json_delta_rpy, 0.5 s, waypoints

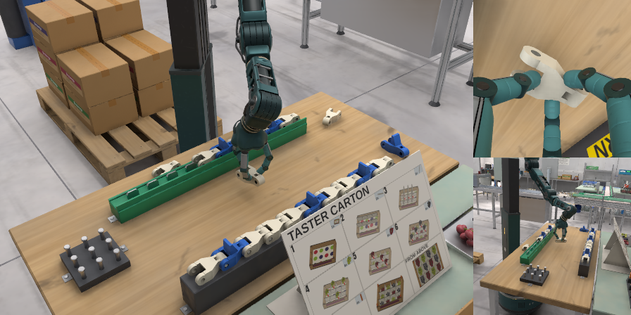R 138 -480 78, 3 -6 -100, 73 -68 6, 28, tips 0 -23 151, 20 11 152, -18 10 152. Base. Camera 262 -1548 921, -12 80 -59, 99 13 -4

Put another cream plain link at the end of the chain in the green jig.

{"arm": {"position": {"x": -74.5, "y": -1.0, "z": 30.1}, "rotation": {"roll": 1.5, "pitch": 2.7, "yaw": 33.9}, "grip": 0.09, "thumb": {"thumb_x": 0.0, "thumb_y": 7.2, "thumb_z": -3.0}, "index": {"index_x": -10.5, "index_y": -5.7, "index_z": -4.2}, "middle": {"middle_x": 11.3, "middle_y": -6.6, "middle_z": -5.3}}, "base": {"forward": 0.1, "left": 0.0, "turn_left": 0.0}}
